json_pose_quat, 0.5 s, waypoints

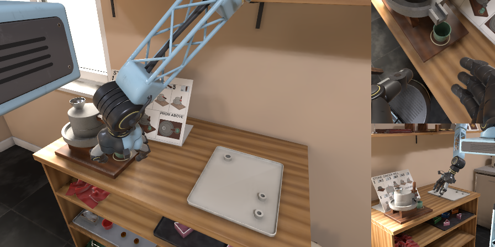R 439 23 152, 41 33 -85, 67 -75 3, 87, tips 0 -51 176, 30 58 178, 0 59 178, -30 50 178. Camera -44 -301 596, 83 20 -51, 24 -97 2
{"arm": {"position": [0.439, 0.023, 0.152], "rotation": [0.084, -0.897, -0.347, -0.261], "gripper": 0.087, "thumb": [0.000, -0.051, 0.176], "index": [0.030, 0.058, 0.178], "middle": [0.000, 0.059, 0.178], "ring": [-0.030, 0.050, 0.178]}}

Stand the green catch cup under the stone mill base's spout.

{"done": true}
